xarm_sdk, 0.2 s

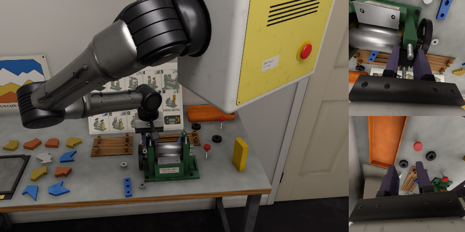R 369 -299 188, 0 0 -100, -100 3 0, 35. L 294 111 155, 0 0 -100, 52 85 0, 29. Base. Camera -422 521 830, 66 -48 -57, -59 -81 -1
right.set_servo_cartesian([369.0, -299.5, 188.4, 179.7, 0.1, -91.7])
right.set_gripper_position(314)
left.set_servo_cartesian([294.1, 111.2, 155.1, -179.9, -0.1, 148.4])
left.set_gripper_position(260)
base.move(0.0, 0.0, 0.0)

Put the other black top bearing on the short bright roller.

right.set_servo_cartesian([369.1, -299.5, 188.4, 179.7, 0.1, -91.7])
left.set_servo_cartesian([294.1, 111.2, 145.1, -179.9, 0.0, 148.4])
left.set_gripper_position(4)
base.move(0.0, -0.2, 0.0)
